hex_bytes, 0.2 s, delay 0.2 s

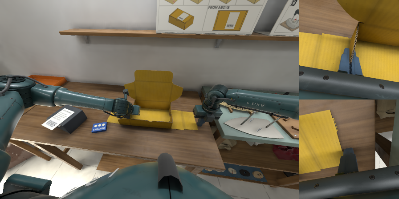R 272 460 315, -1 100 0, 100 1 -8, 0. L -96 455 403, 10 79 60, 99 0 -17, 2. Base. Head 8 42. Camera 473, 0 67 74, 100 0 0

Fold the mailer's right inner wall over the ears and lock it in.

7FE7E17FF800800800FFF800800800800800800FFF800800800800800
